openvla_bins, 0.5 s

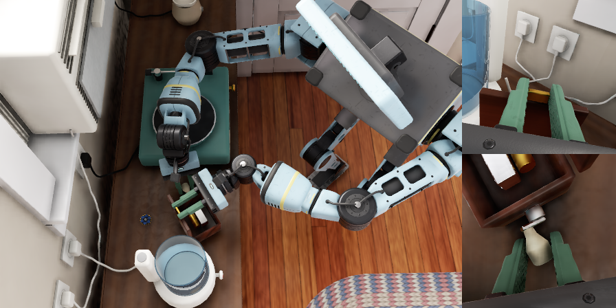R -137 104 1490, 12 73 68, -97 24 -9, 26. L -139 150 1323, -85 52 -7, -50 -77 40, 23. Camera 1406, -2 -44 -90

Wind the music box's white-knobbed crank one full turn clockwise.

127 128 128 128 128 128 54 128 128 128 128 128 128 0
